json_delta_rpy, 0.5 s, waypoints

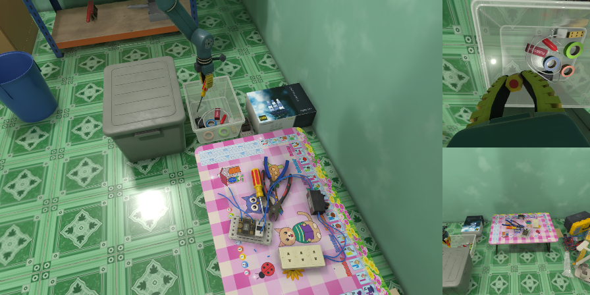R -2 127 156, 0 -1 -100, 97 26 0, 21. Base. Camera 1005 -41 1049, -57 13 -81, 25 97 -2

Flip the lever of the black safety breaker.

{"arm": {"position": {"x": 1.4, "y": -2.4, "z": -2.0}, "rotation": {"roll": 0.1, "pitch": 0.1, "yaw": -0.1}, "grip": 0.52}}
